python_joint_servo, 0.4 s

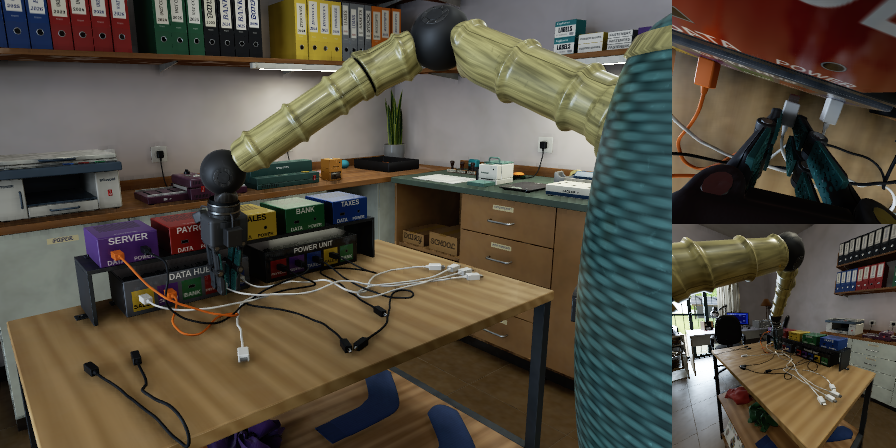R joints 118 21 39 85 -63 -55 66, 878 -143 50, 12 -5 -99, -34 -94 1, 17. Torso joints 609. Base. Camera 132 565 398, 54 -81 -23, -84 -55 -2
arm.servo_j([2.067, 0.365, 0.689, 1.487, -1.096, -0.957, 1.152])
arm.gripper.move(0.017)
torso.move(0.609)
base.move(0.000, 0.000, 0.000)

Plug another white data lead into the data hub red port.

arm.servo_j([2.064, 0.363, 0.690, 1.475, -1.092, -0.961, 1.144])
arm.gripper.move(0.000)
